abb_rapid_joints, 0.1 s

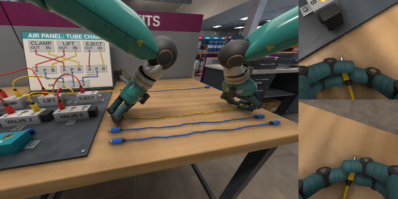R joints 95 57 -105 90 -115 80 28, 547 -364 861, 20 -57 -80, -85 -51 14, 0, tips 0 -9 128, 12 0 126, -12 14 130. L joints 103 23 -103 81 -96 94 54, 482 105 861, 12 57 -81, 91 -39 -14, 0, tips 0 9 128, 12 0 126, -12 -13 130. Torso joints 473. Base. Head 0 26. Camera 200 0 1056, 90 0 -43, 0 -100 0
T_ROB_R: MoveAbsJ [94.9,56.6,-105.3,89.7,-114.7,80.3,28.2], vmax, fine, tool0;
T_ROB_R: g_MoveTo 0.0;
T_ROB_R: Set_thumb [0.0,-8.7,127.7];
T_ROB_R: Set_index [11.5,-0.1,126.3];
T_ROB_R: Set_middle [-11.5,13.5,130.2];
T_ROB_L: MoveAbsJ [102.5,22.9,-103.1,80.8,-96.4,94.0,53.7], vmax, fine, tool0;
T_ROB_L: g_MoveTo 0.0;
T_ROB_L: Set_thumb [0.0,9.0,128.1];
T_ROB_L: Set_index [11.5,-0.2,126.1];
T_ROB_L: Set_middle [-11.5,-13.0,130.2];
Set_torso [473.2];
Set_base [0.0,0.0,0.0];
Set_head [0.1,25.8];

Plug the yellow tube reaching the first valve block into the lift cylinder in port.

T_ROB_R: MoveAbsJ [96.0,58.6,-103.6,90.2,-111.2,79.9,24.8], vmax, fine, tool0;
T_ROB_R: Set_thumb [0.0,-1.7,123.7];
T_ROB_R: Set_index [11.5,-2.1,126.3];
T_ROB_R: Set_middle [-11.5,2.5,125.2];
T_ROB_L: MoveAbsJ [103.2,23.8,-102.5,81.7,-95.8,94.3,53.6], vmax, fine, tool0;
T_ROB_L: Set_thumb [0.0,4.0,125.1];
T_ROB_L: Set_index [11.5,-1.2,127.1];
T_ROB_L: Set_middle [-11.5,-3.0,126.2];
Set_base [-0.1,0.1,0.0];
